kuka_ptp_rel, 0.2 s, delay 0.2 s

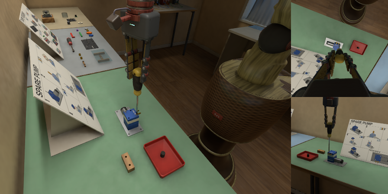R joints 11 11 27 81 1 62 150, 620 -115 268, 0 1 -100, -31 95 1, 31. Torso joints 257. Camera 835 240 533, -44 -62 -66, -85 53 6

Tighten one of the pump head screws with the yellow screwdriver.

PTP_REL {A1 -0.17, A2 0.16, A3 -0.09, A4 -0.11, A5 -0.29, A6 0.15, A7 -25.11}
GRIP(1.3)
